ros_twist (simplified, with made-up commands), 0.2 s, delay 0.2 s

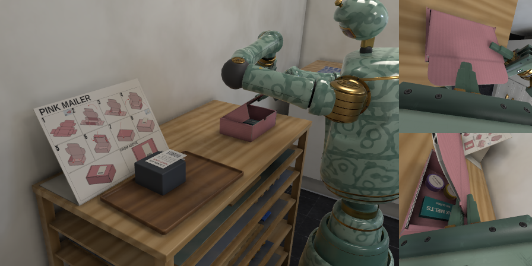R 502 -153 129, 37 86 -34, 62 5 79, 8. L 456 -40 211, 27 -30 -92, -10 -95 28, 0. Base. Camera -126 1254 606, 51 -76 -39, -83 -56 2

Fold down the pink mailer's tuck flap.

right_twist: {linear: {x: 0.000, y: 0.000, z: 0.000}, angular: {x: 0.00, y: 0.00, z: 0.00}}
right_gripper: {position: 0.000}
left_twist: {linear: {x: -0.045, y: -0.145, z: -0.014}, angular: {x: 0.24, y: 0.07, z: 0.08}}
left_gripper: {position: 0.000}
cmd_vel: {linear: {x: 0.000, y: 0.000}, angular: {z: 0.00}}
